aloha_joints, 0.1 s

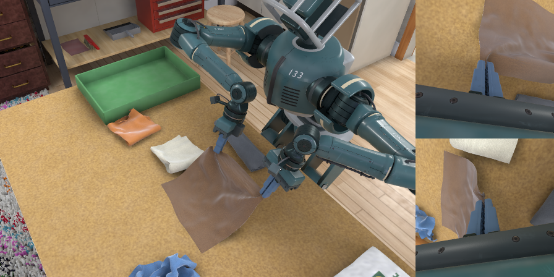R joints 109 6 -99 110 -96 83 168, 388 49 121, 38 -1 -93, -83 -44 -34, 3. L joints 117 83 -104 136 -92 76 55, 375 279 140, 37 -14 -92, -1 -99 15, 3. Torso joints 278. Base. Camera 871 787 999, -37 -62 -69, -86 51 1
[2.040, 1.451, -1.823, 2.371, -1.598, 1.333, 0.960, 0.02, 1.910, 0.105, -1.729, 1.917, -1.670, 1.441, 2.938, 0.03, 0.278, 0.000, 0.000, 0.000]

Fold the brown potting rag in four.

[2.030, 1.500, -1.815, 2.429, -1.577, 1.366, 0.970, 0.04, 1.895, 0.096, -1.714, 1.966, -1.643, 1.451, 2.991, 0.04, 0.278, 0.000, 0.000, 0.000]
